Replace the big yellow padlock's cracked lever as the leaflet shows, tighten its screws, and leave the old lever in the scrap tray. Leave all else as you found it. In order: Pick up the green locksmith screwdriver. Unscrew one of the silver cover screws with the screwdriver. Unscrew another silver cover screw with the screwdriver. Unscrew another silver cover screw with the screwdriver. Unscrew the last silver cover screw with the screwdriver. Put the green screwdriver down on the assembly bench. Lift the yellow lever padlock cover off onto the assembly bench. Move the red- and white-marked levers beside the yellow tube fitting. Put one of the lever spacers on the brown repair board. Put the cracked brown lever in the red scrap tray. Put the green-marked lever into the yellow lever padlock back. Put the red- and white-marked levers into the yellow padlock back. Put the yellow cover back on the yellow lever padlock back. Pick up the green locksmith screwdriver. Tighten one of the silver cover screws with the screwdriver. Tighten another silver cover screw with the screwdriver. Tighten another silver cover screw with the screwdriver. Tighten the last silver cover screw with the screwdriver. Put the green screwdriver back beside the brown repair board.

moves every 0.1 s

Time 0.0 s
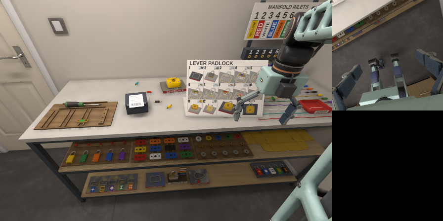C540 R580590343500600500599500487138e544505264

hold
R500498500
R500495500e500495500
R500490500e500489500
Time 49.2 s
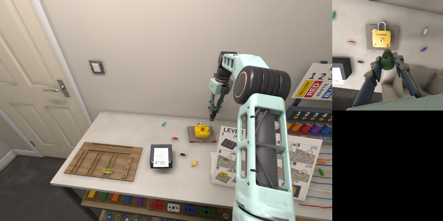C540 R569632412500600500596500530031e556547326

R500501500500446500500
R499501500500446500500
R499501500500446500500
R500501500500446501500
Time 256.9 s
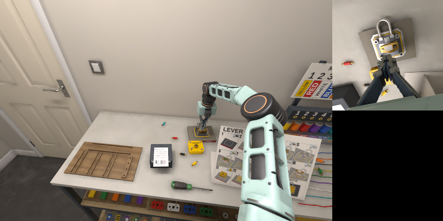C540 R558670414500600500600500501000e571571332

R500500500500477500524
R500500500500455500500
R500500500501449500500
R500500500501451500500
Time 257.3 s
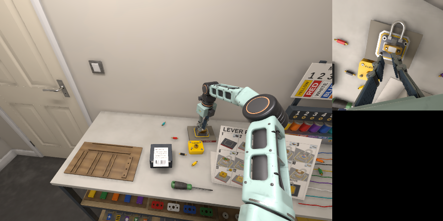C540 R558670414500600500581500558024e572572332

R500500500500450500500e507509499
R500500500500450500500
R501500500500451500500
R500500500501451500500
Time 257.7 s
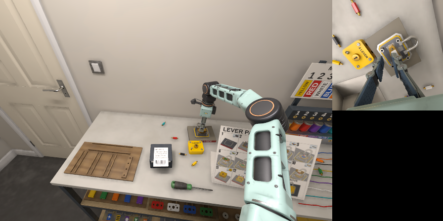C540 R559670414500600500520500598024e575575332

R499501500501451500500
R498500498500455500500e506506498
R493500488500469500500
R486500476500483500500
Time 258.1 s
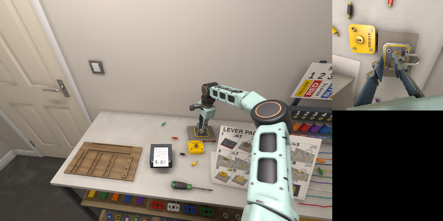C540 R556671411500600500464500593024e578576330

R478500466500488500500
R472500458500488500500
R471501455500487500500e512477485
R473502457499487500500e509483488
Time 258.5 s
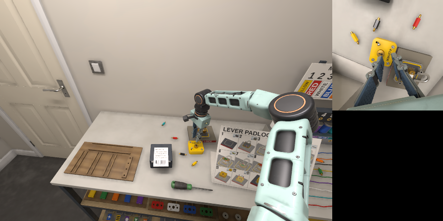C540 R546671396500600501449499586024e584565324

R480509469499491501500
R490514484499496501500
R496512493
R498505498499499500500
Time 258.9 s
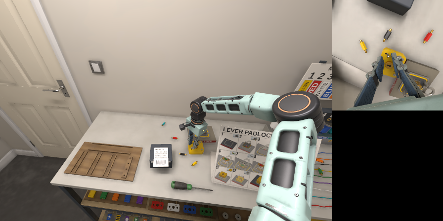C540 R540675386500600500442500581024e585564322

hold
hold
R500509501
R500518502500499500500
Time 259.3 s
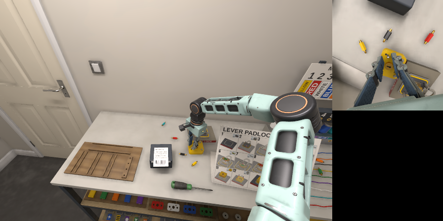C540 R540678387500600500441500581024e584565323

R500518502
R501512501
R500505500
hold
